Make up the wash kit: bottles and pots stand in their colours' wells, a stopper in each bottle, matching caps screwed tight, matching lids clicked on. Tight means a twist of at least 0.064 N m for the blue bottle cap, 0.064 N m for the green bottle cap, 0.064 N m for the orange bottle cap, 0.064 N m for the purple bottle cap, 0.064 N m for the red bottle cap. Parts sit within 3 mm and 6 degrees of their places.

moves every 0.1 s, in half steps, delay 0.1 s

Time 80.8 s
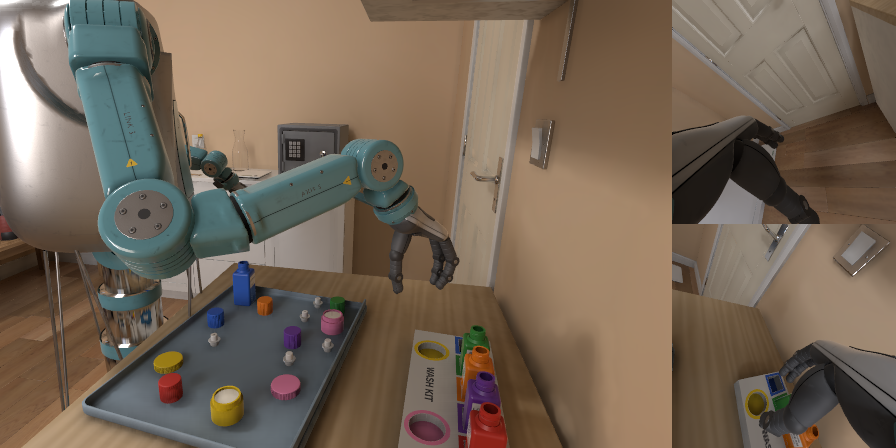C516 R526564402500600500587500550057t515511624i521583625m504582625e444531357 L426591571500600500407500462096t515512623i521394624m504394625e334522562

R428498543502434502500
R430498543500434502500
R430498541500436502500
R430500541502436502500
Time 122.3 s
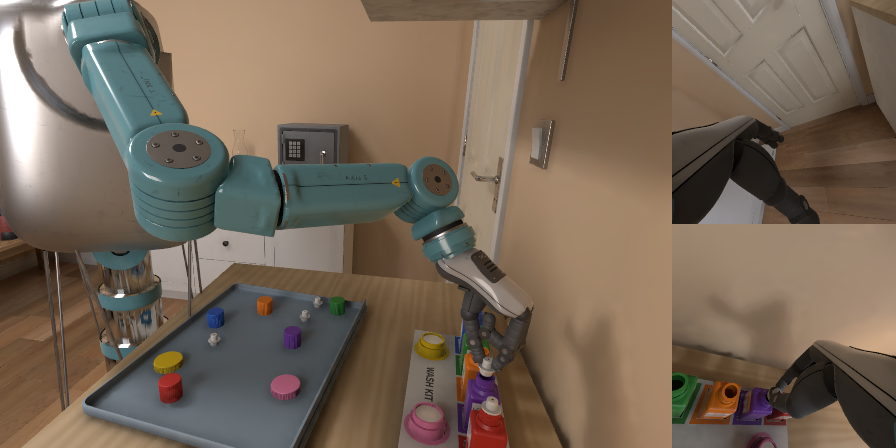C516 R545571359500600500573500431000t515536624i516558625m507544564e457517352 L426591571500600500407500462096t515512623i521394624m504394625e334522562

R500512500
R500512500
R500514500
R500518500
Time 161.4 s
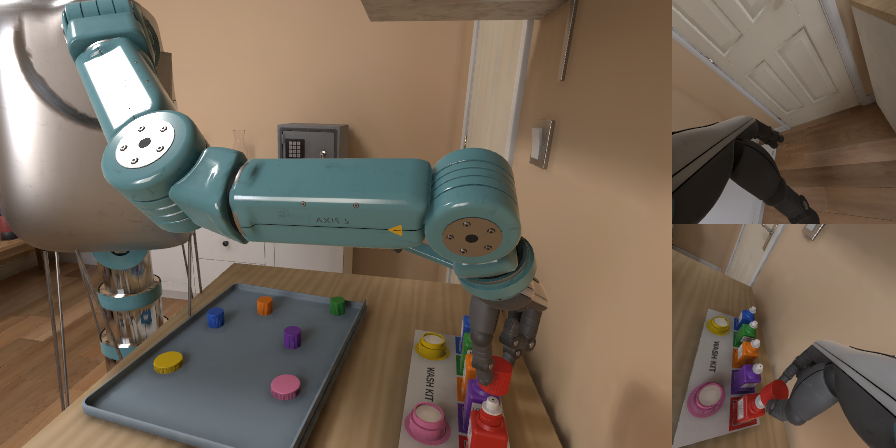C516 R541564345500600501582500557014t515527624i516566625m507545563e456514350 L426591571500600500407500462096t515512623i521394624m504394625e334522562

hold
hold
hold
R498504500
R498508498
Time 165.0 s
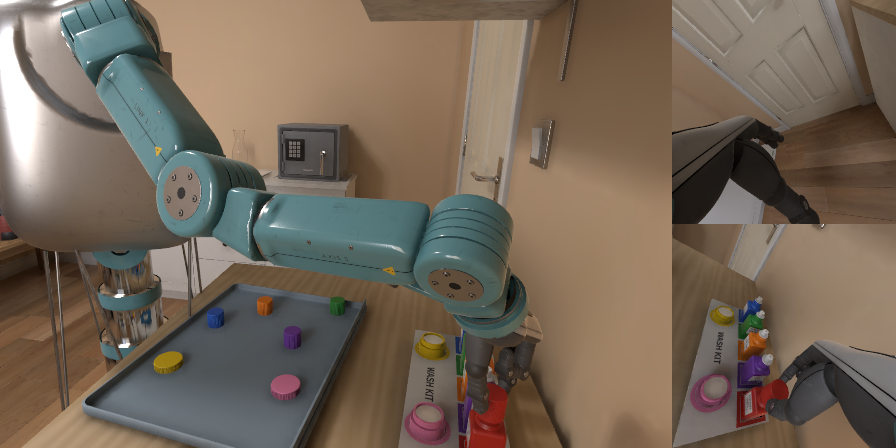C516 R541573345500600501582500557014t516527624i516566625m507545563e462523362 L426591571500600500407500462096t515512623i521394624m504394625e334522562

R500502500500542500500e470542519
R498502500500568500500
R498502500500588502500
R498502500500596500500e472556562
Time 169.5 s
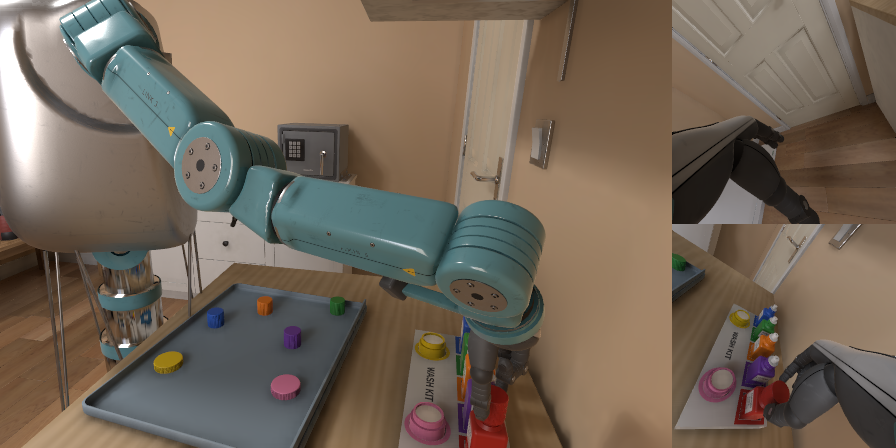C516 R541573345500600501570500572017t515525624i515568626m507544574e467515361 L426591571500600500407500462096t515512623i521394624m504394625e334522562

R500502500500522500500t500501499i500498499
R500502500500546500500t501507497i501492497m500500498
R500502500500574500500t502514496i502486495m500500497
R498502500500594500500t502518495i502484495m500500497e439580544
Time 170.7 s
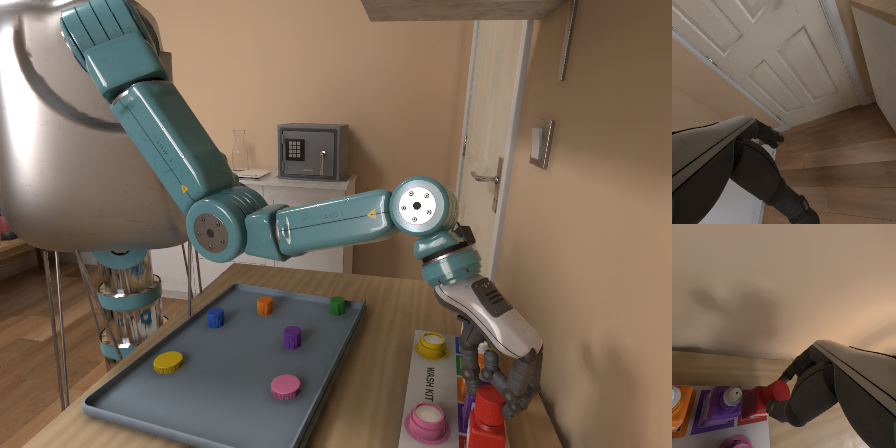C516 R541573345501600502543501410014t515526624i516566625m507544566e462537392 L426591571500600500407500462096t515512623i521394624m504394625e334522562

R502500502500610504500
R502500502500602504500
R502500502498586502500t503518495m500501498
R500498502500560502500
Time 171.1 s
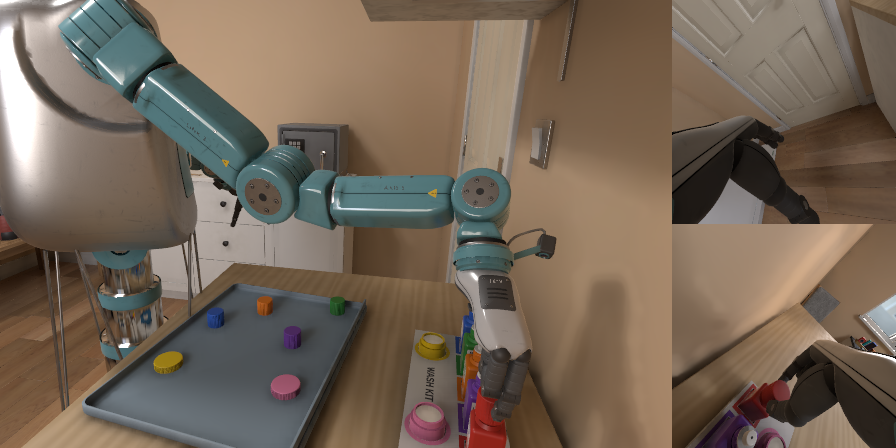C516 R541574345501600500472501404014t514527624i516566625m507544563e479520394 L426591571500600500407500462096t515512623i521394624m504394625e334522562

R498498502500530502500
hold
hold
hold
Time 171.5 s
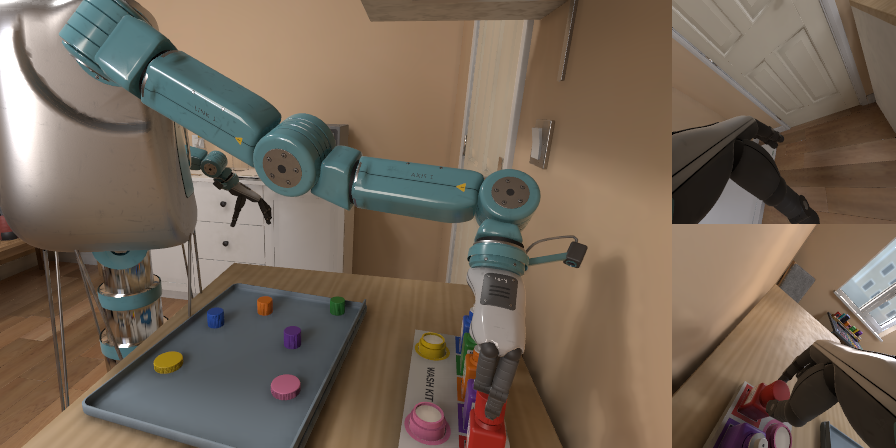C516 R541573345500600500460500408014t515527624i516566625m507545562e482514391 L426591571500600500407500462096t515512623i521394624m504394625e334522562

R502500500500496500500t502510498i501491498
R500500500500492498500t500501500i500499500
R500500500502484500500t500499500i500501500
R500500500502472500500t500499500i500501500
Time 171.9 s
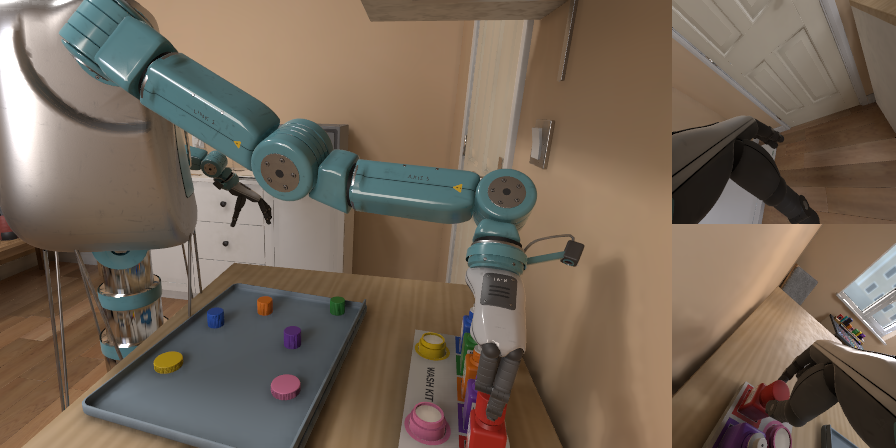C516 R541573345500600501466501406016t515525624i516567625m507545562e480517393 L426591571500600500407500462096t515512623i521394624m504394625e334522562

R500500500500446500500t500498500i500502500
R500502500500422498500t500498500i500502500
R500500500500406498500t500496500i501504500
R500500500500394500500i500503500m500499502
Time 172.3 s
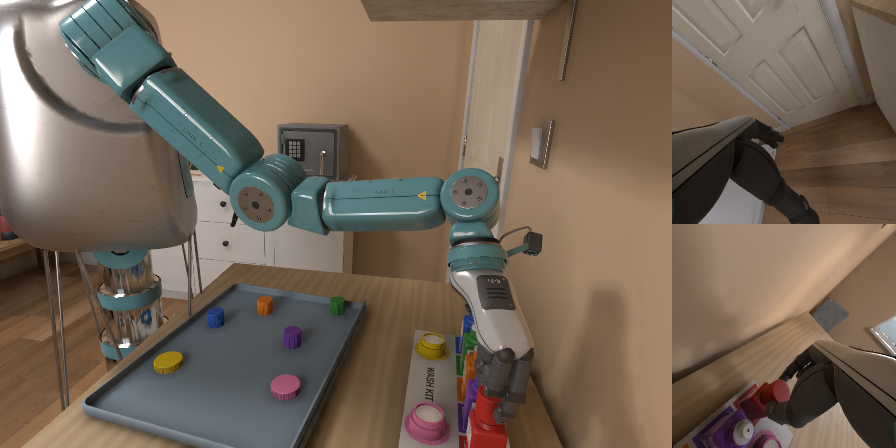C516 R541573345500600501516501401020t515523624i516570625m507545562e468532396 L426591571500600500407500462096t515512623i521394624m504394625e334522562

R500500500498390500500i499503500m500499505
R498500498500388498500m500499508
R500498498500388498500m500499507
R500498498500388498500m499500506
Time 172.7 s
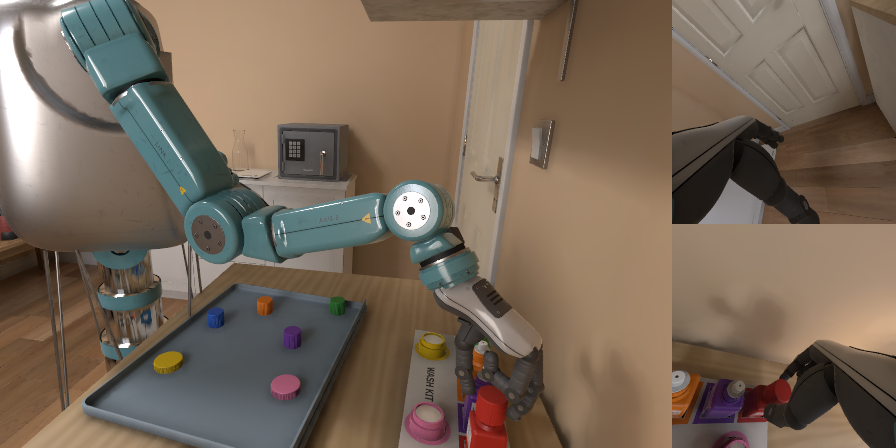C516 R541574345500600500583500444023t515520624i515573625m507543570e455540386 L426591571500600500407500462096t515512623i521394624m504394625e334522562

R500498498500388500500i500501500m499500504
R500500498502388500500
R500500498502390500500
R500500498502394500500m500500501
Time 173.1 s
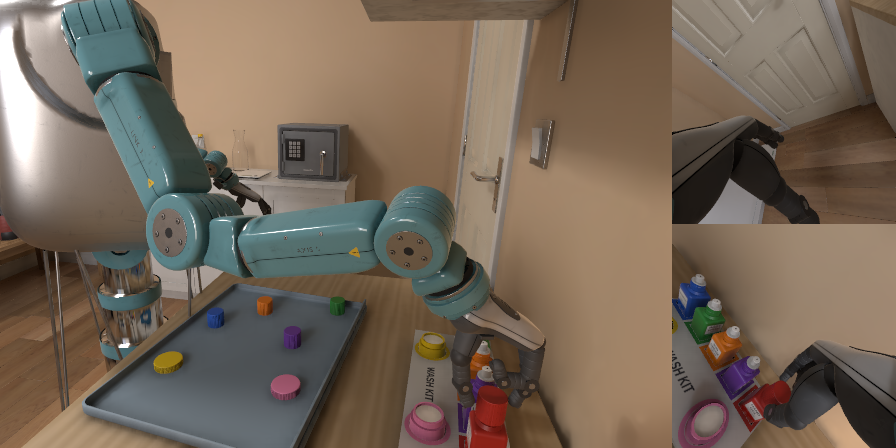C516 R541574345500600499598501522024t515520624i515574626m506543573e454532368 L426591571500600500407500462096t515512623i521394624m504394625e334522562

R502498498502406500500
R500496498502424500500
R498498498502448498500
R498498498502474498500
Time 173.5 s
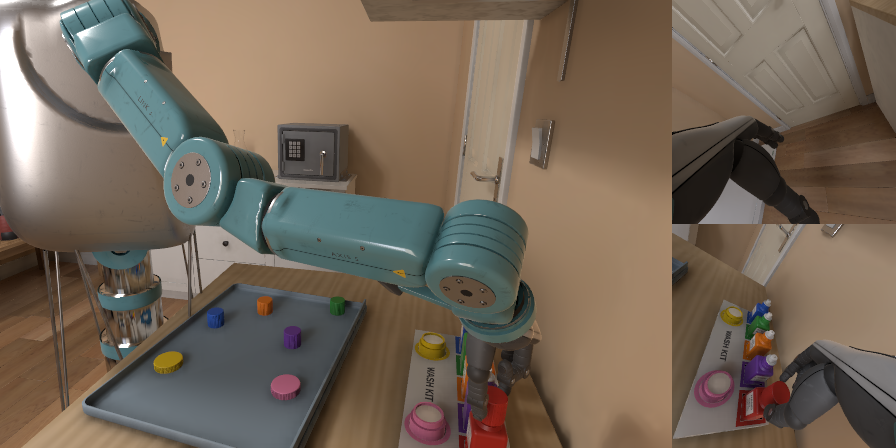C516 R541573345500600500571500571024t515520624i515574626m506543574e467516361 L426591571500600500407500462096t515512623i521394624m504394625e334522562

R498498500500492500500
hold
hold
hold
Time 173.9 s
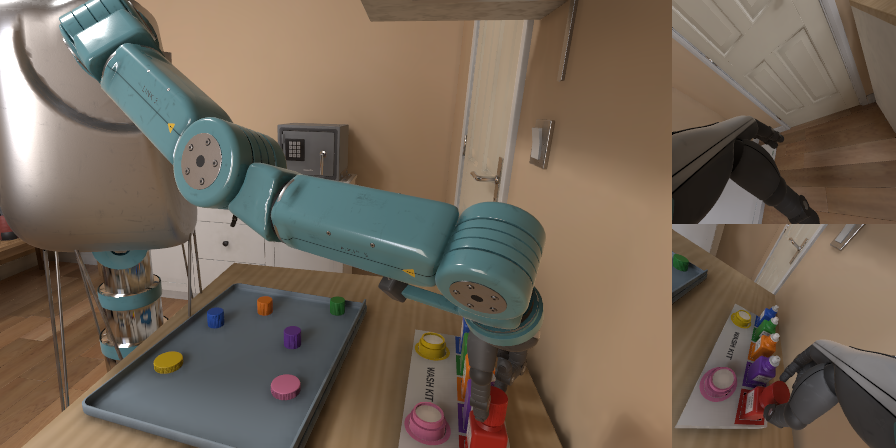C516 R541573345500600501568499573024t515520624i515574626m506543574e468514361 L426591571500600500407500462096t515512623i521394624m504394625e334522562

R500502500500504500500t500505500i499495500
R500502500500508500500t500510500i500489500
R500500500500516500500t500511500i500488500
R502500500500528500500t500502500i500497499
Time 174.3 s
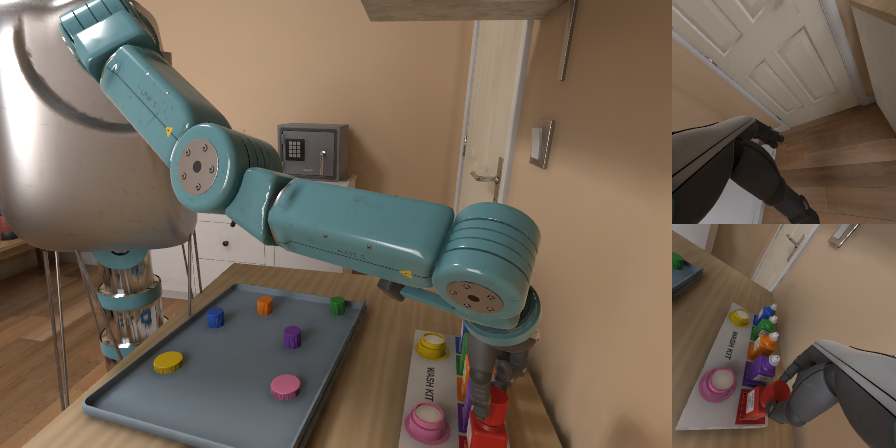C516 R541573345500600500573500569014t515526625i515568626m506543574e465517361 L426591571500600500407500462096t515512623i521394624m504394625e334522562

R500502500500556502500t501507498i501492497m500500498e450568519
R500502500500584500500t502515495i502485495m500500497
R500500500500602500500t502518495i502483495
R500500500500608500500t502519495m500500497e462564561
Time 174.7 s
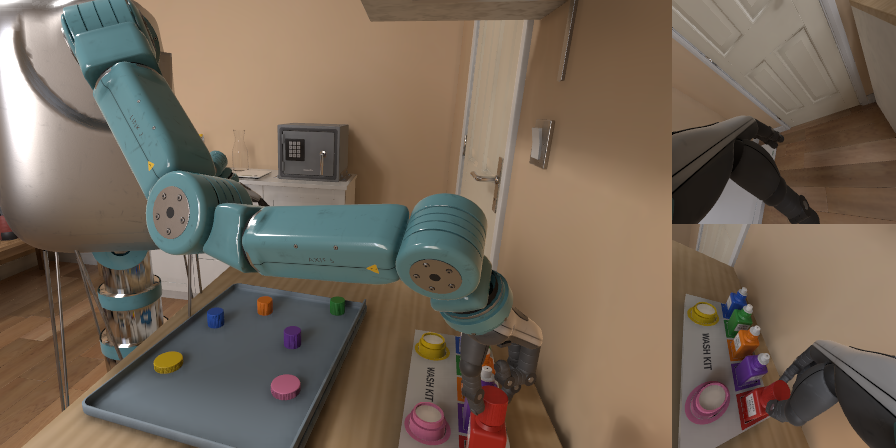C516 R541574345499600500598501521013t515527624i515566625m506543572e454532367 L426591571500600500407500462096t515512623i521394624m504394625e334522562

R500500500500610500500t502518495i503483495m500500497
R500500502500610500500m500500497
R502500502500610500500m500500497
R502500500500610500500
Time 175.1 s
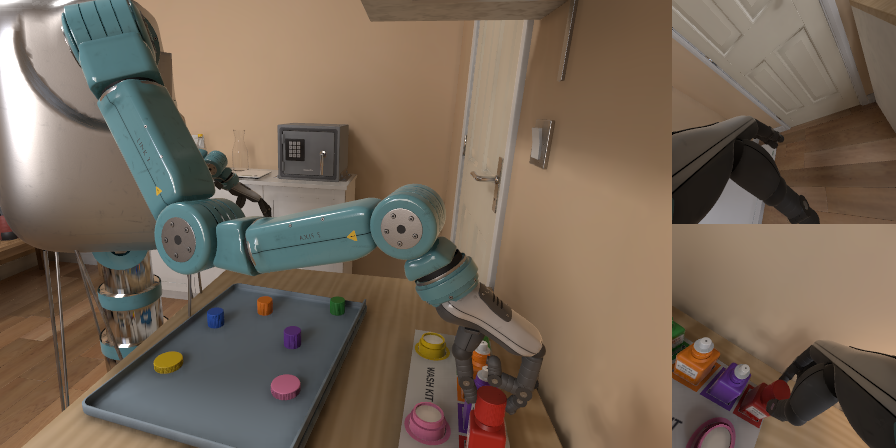C516 R541574345500600501583501444013t515527624i516567625m506543568e454540383 L426591571500600500407500462096t515512623i521394624m504394625e334522562

R502500502500610502500m500500497
R502500502500610502500
R502500502500610502500m500500497
R502500502500610504500
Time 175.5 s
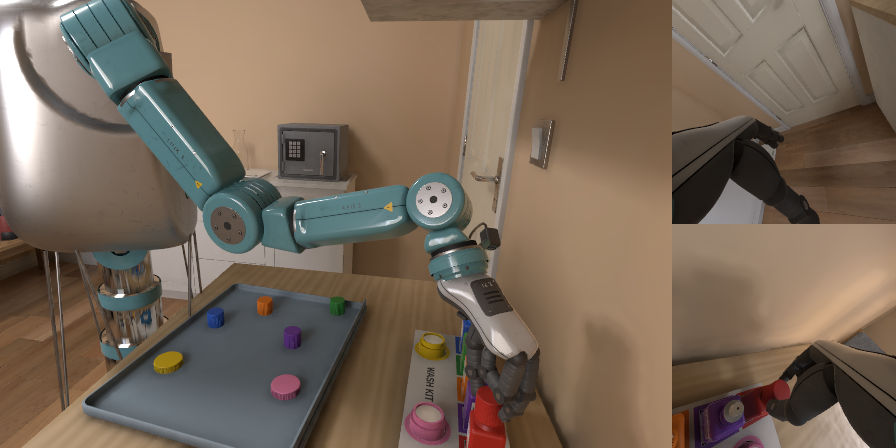C516 R541574345501600502518501402013t515527624i516567625m506543565e467533395 L426591571500600500407500462096t515512623i521394624m504394625e334522562

R502498502500598504500
R502498502498578502500m500501499
R500498500498546500500
R500498500500518500500
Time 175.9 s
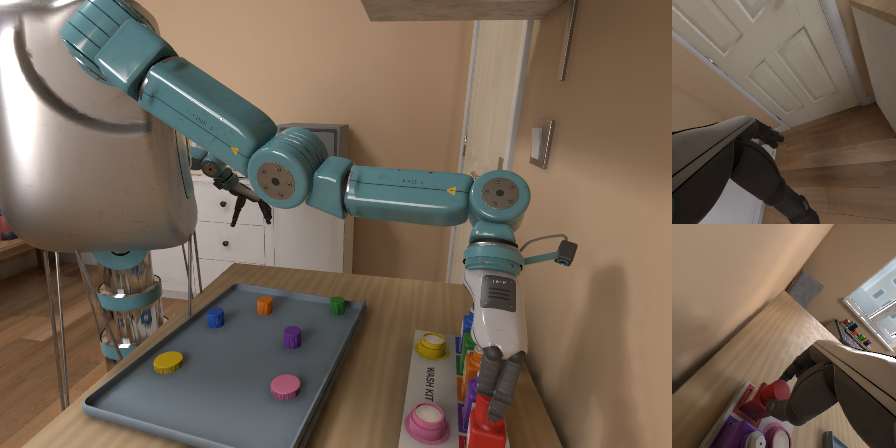C516 R541574345500600500462500407013t515527624i516567625m506544563e481516392 L426591571500600500407500462096t515512623i521394624m504394625e334522562

hold
hold
hold
R500500500500498500500t502512497i501489497
R500500500500494500500t500503499i500497499
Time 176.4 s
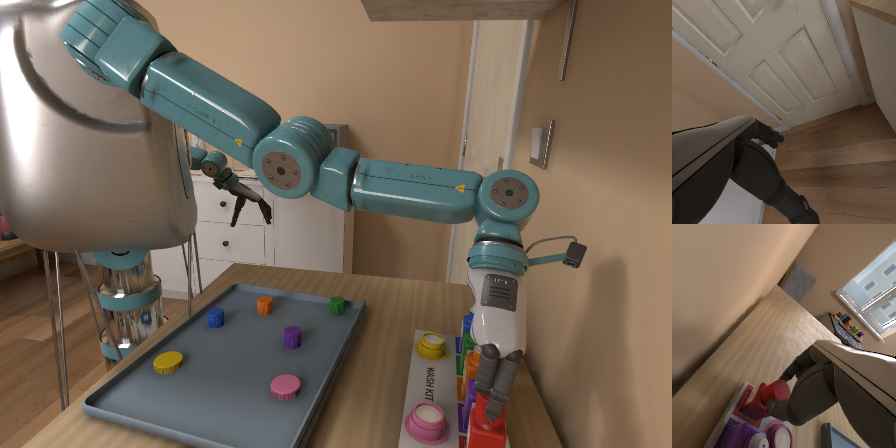C516 R541574345500600500461500408013t515527624i516567625m506544563e482515392 L426591571500600500407500462096t515512623i521394624m504394625e334522562

R500500502500484500500t500499500i500501500
R500500502500472500500t500499500i500501500
R500500500500446500500t500498500i500502500
R500500500500422500500t500498500i500502500
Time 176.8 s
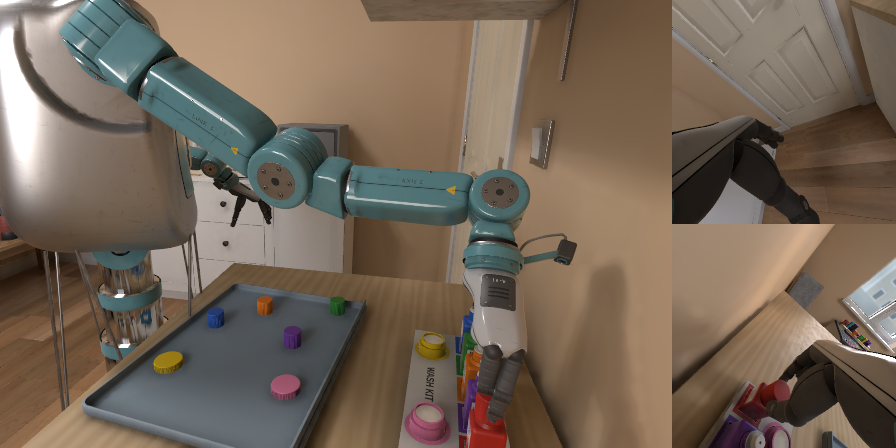C516 R541574345500600500476500403016t515525624i516569625m506544563e476524395 L426591571500600500407500462096t515512623i521394624m504394625e334522562

R498502500500404500500t500494500i500505500m500499503
R500500500500394498500m500500506
R500498498500390498500i500502500m500499507
R500500498500388500500t500499500m500500506
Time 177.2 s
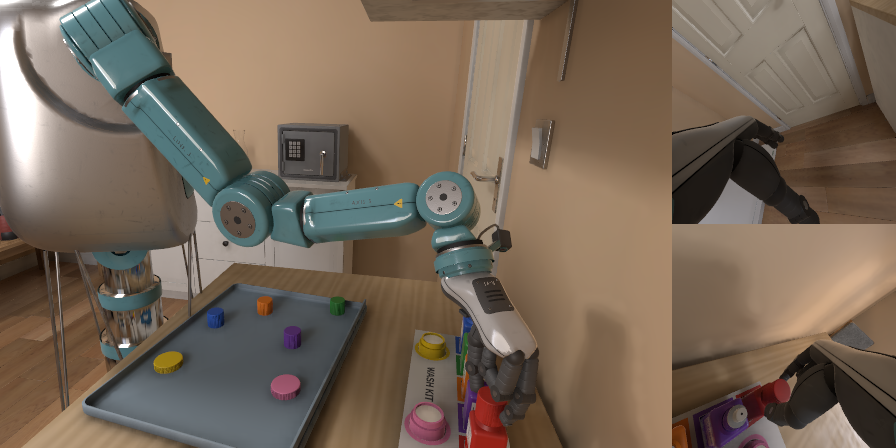C516 R541574345500600501546501411024t515520624i516574625m506544567e461538392 L426591571500600500407500462096t515512623i521394624m504394625e334522562

R500500498500388500500m500500505e447514421
R500498498500388498500i499500500m500500504
R500498500502388498500
R500500500502388500500
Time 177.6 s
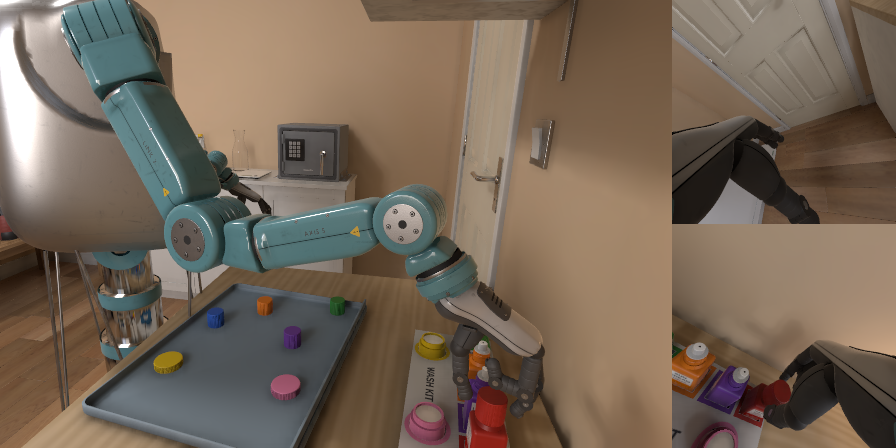C516 R541574345500600500596500473024t515520624i515574625m506543573e452538375 L426591571500600500407500462096t515512623i521394624m504394625e334522562

R500500498502390500500e527442428
R500498496502394500500
R502498498502406498500
R500498498502424498500
